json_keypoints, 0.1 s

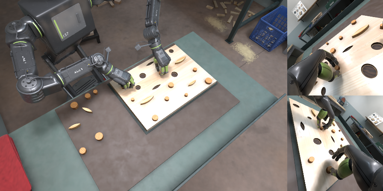R 459 17 69, 10 6 -99, 86 50 11, 30, tips 13 25 123, 24 70 125, 6 69 125, -10 40 65, -21 39 60. L 531 218 60, 6 -3 -100, -98 17 -7, 17, tips 15 -31 124, 23 -64 125, 6 -63 124, -10 -43 56, -22 -42 51. Base. Camera 921 -352 937, -34 38 -86, 74 68 0
{"right": {"points": [447.2, 10.4, 188.3, 437.1, 4.8, 66.3, 480.0, 29.6, 71.8], "thumb": [12.8, 24.6, 123.2], "index": [24.3, 69.6, 125.4], "middle": [6.4, 69.1, 125.1], "ring": [-9.5, 40.2, 64.7], "little": [-21.1, 39.1, 59.7]}, "left": {"points": [523.3, 221.5, 180.1, 512.5, 220.9, 59.2, 549.1, 214.5, 61.6], "thumb": [14.5, -31.3, 123.9], "index": [23.3, -64.3, 125.2], "middle": [6.2, -62.6, 124.4], "ring": [-10.4, -42.7, 55.9], "little": [-21.8, -41.9, 51.1]}, "base": [0.0, 0.0, 0.000]}

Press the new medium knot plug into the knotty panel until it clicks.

{"right": {"points": [448.3, 8.3, 178.0, 438.1, 2.3, 56.0, 481.0, 26.9, 61.3], "thumb": [15.8, 24.6, 125.2], "index": [24.3, 69.7, 125.4], "middle": [6.3, 69.8, 124.7], "ring": [-9.5, 40.2, 66.0], "little": [-20.8, 39.1, 59.9]}, "left": {"points": [526.7, 219.7, 196.5, 517.3, 220.8, 75.2, 557.1, 213.8, 78.8], "thumb": [14.5, -29.6, 123.4], "index": [23.1, -65.7, 125.3], "middle": [6.2, -64.1, 124.5], "ring": [-10.4, -40.7, 57.9], "little": [-21.2, -41.5, 51.4]}, "base": [0.2, 0.2, 0.000]}
